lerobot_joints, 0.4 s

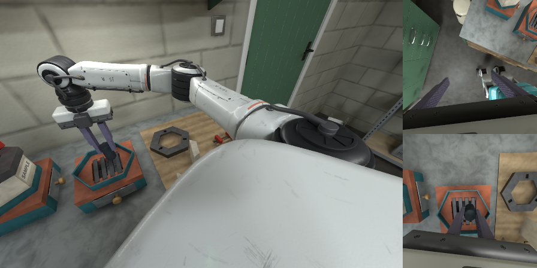R joints 87 34 -80 69 -95 97 76, 574 -244 960, 0 0 -100, -66 -76 0, 32. L joints -7 136 38 95 -40 105 -149, 348 310 1255, 0 0 -100, 0 -100 0, 128. Torso joints 370. Base. Head -62 41. Camera 109 -74 1347, 35 -66 -66, -88 -47 0
{"right_j1.pos": 87.3, "right_j2.pos": 33.7, "right_j3.pos": -80.4, "right_j4.pos": 68.9, "right_j5.pos": -95.0, "right_j6.pos": 97.0, "right_j7.pos": 75.7, "right_grip.pos": 25, "left_j1.pos": -7.4, "left_j2.pos": 136.1, "left_j3.pos": 37.6, "left_j4.pos": 95.0, "left_j5.pos": -40.1, "left_j6.pos": 104.7, "left_j7.pos": -148.9, "left_grip.pos": 100, "t1.pos": 370.5, "forward.pos": 0.0, "left.pos": 0.0, "turn_left.pos": 0.0, "pan.pos": -62.0, "tilt.pos": 41.3}

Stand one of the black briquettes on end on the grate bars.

{"right_j1.pos": 86.4, "right_j2.pos": 34.1, "right_j3.pos": -80.6, "right_j4.pos": 69.5, "right_j5.pos": -95.4, "right_j6.pos": 96.1, "right_j7.pos": 75.9, "right_grip.pos": 20, "left_j1.pos": -7.4, "left_j2.pos": 136.1, "left_j3.pos": 37.6, "left_j4.pos": 95.0, "left_j5.pos": -40.1, "left_j6.pos": 104.7, "left_j7.pos": -148.9, "left_grip.pos": 100, "t1.pos": 370.5, "forward.pos": 0.0, "left.pos": 0.0, "turn_left.pos": 0.0, "pan.pos": -62.0, "tilt.pos": 41.3}
